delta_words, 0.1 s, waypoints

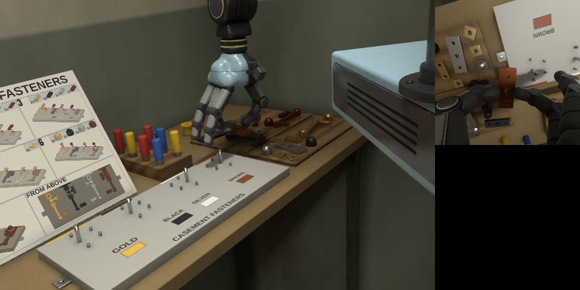R 12 316 938, -5 100 -3, -86 -6 -51, 21, tips 0 -25 159, 30 95 176, 0 20 161, -30 96 176. Base. Camera 401, -4 35 93, 99 11 0

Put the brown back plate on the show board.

R left 45 down 6 near 54 tipnear 1 ccw 16 tipleft 1 close 14t500509496i500501500m500487494r500500500 B500500500
